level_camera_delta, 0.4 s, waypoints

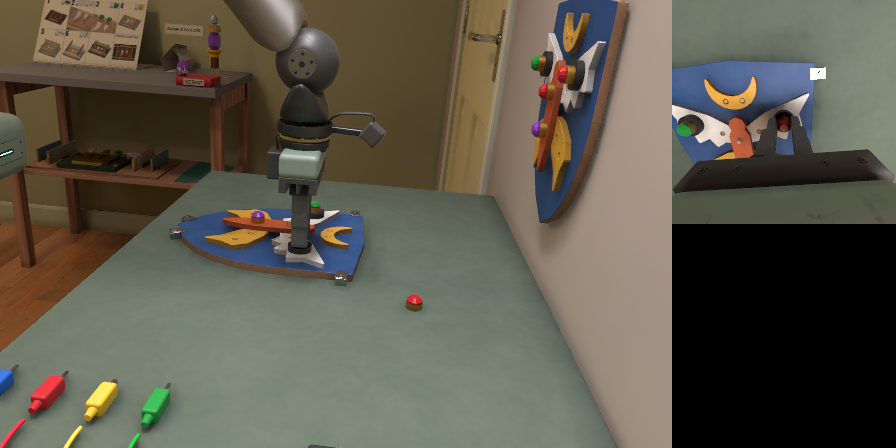R -29 290 714, 0 100 0, -7 0 -100, 19. Camera 332, 2 36 93, 100 -6 0

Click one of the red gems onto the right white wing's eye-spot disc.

R500511500500500500490
